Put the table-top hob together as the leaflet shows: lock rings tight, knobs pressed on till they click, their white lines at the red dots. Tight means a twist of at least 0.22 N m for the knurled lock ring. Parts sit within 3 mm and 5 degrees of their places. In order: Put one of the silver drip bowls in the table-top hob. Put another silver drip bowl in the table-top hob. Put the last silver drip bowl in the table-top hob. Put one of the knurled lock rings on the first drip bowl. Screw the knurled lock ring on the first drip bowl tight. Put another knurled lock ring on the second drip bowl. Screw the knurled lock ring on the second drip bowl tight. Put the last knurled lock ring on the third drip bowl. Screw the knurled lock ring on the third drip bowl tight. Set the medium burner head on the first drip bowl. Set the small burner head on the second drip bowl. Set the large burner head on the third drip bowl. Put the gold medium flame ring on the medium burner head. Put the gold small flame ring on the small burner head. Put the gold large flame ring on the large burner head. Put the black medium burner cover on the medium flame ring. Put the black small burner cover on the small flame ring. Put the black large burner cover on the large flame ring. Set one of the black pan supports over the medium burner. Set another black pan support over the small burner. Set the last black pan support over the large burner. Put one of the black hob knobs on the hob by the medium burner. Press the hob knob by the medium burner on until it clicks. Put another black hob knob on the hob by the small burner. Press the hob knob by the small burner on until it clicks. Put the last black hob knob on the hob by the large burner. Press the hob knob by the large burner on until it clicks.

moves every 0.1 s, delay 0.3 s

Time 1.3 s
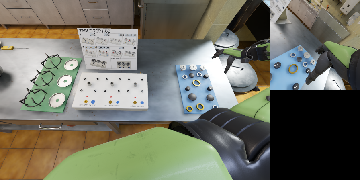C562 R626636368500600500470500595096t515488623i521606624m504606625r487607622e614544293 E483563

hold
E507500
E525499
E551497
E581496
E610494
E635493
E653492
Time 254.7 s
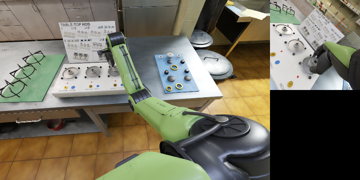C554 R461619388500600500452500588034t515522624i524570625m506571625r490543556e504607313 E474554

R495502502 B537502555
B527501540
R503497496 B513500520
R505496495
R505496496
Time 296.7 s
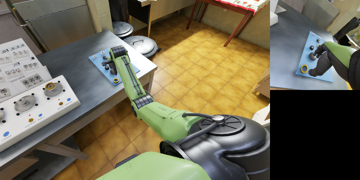C554 R462642388500600499453501588055t515512624i524582625m506582625r490540566e509613306 E474554

hold
hold
hold
R500500500
hold
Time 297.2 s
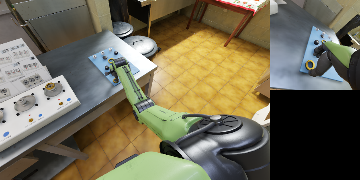C554 R462654388500600500453500588056t515511624i524583625m506582625r490540566e510615304 E474554

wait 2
R500507500
R499515501501499500500
R499519500
R499516500
R500509500500500500500
hold
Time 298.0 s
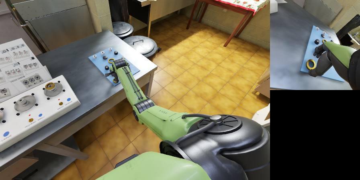C554 R462658389500600500453500588056t515511624i524583625m506582625r490540566e510615304 E474554

hold
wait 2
Rt500509500i500492500m500492500
Rt500512500i500488500m500488500
Rt500512500i500488500m500488500
Rt500503500i500496500m501500500
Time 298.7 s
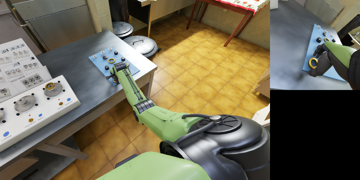C554 R462661388500600500453500588053t515513624i524581625m506580625r490540566e510615304 E474554

Rt500503499m500499499
Rt501509498i499498499m500496498r500500497
Rt501511498i499496499
Rt500507499i500497499m500496499r500500497
R500494500t500509499i500494499m500494499r500500497
R500483500
